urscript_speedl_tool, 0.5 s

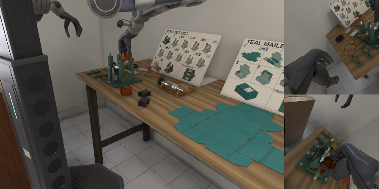R -89 241 1069, 0 100 2, -65 -1 76, 28, tips 15 25 125, 21 68 126, 4 68 126, -12 68 122, -28 64 109. L -422 168 1273, 0 100 0, -83 0 -56, 44, tips 15 -17 124, 21 -76 126, 4 -77 126, -13 -77 122, -28 -79 109. Base. Camera 411, 0 41 91, 100 0 0

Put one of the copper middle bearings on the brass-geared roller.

speedl(in_tool([0.001, -0.003, 0.064, 0.01, 0.00, 0.02]), a=5) # right
rq_move(220) # right
set_thumb([0.000, 0.000, 0.000]) # right
set_index([0.000, 0.000, 0.000]) # right
set_middle([0.000, 0.000, 0.000]) # right
set_ring([0.000, 0.000, 0.000]) # right
set_little([0.000, 0.000, 0.000]) # right
speedl(in_tool([0.000, 0.000, 0.000, 0.00, 0.00, 0.00]), a=5) # left
rq_move(136) # left
set_thumb([0.000, 0.000, 0.000]) # left
set_index([0.000, 0.000, 0.000]) # left
set_middle([0.000, 0.000, 0.000]) # left
set_ring([0.000, 0.000, 0.000]) # left
set_little([0.000, 0.000, 0.000]) # left
set_base([0.000, 0.000, 0.000])
